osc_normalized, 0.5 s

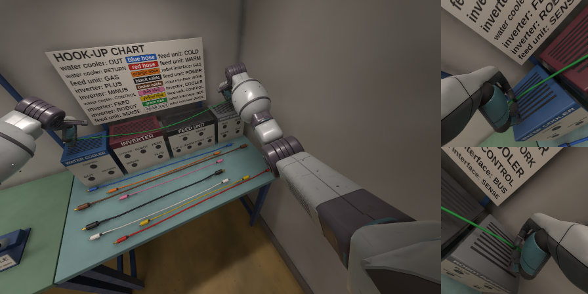R 998 -256 260, 14 -27 -95, 97 24 7, 2, tips 24 41 133, 27 72 135, 9 56 78. L 791 522 253, -1 31 -95, -97 -24 -7, 2, tips 26 -41 133, 27 -72 135, 9 -56 78. Base. Camera 131 -17 737, 70 -15 -70, -21 -98 0

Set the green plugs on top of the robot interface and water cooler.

[0.162, 0.003, -0.272, 0.000, 0.000, 0.000, 1.00, 0.000, 0.000, 0.000, 0.000, 0.000, 0.000, 0.000, 0.000, 0.000, 0.188, 0.046, -0.215, -0.003, -0.008, 0.004, 1.00, 0.000, 0.000, 0.000, 0.000, 0.000, 0.000, 0.000, 0.000, 0.000, 0.000, 0.000, 0.000]
